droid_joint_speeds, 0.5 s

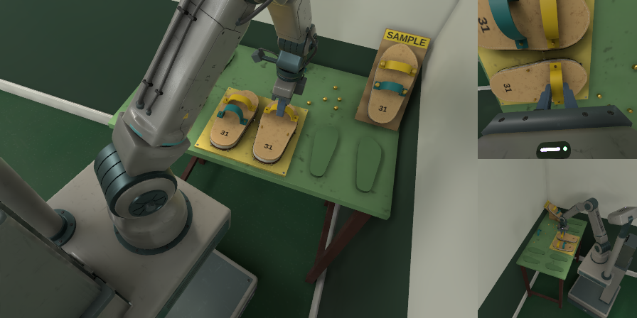R joints 26 30 21 115 -17 38 -97, 505 -70 64, 0 0 -100, 98 21 0, 21. Torso joints 479. Base. Camera -94 -294 700, 50 29 -82, 55 -84 3

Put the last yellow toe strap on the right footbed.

[-0.01, 0.03, -0.01, 0.00, -0.02, -0.03, 0.01, 0.90, 0.000, 0.000, 0.000, 0.000]
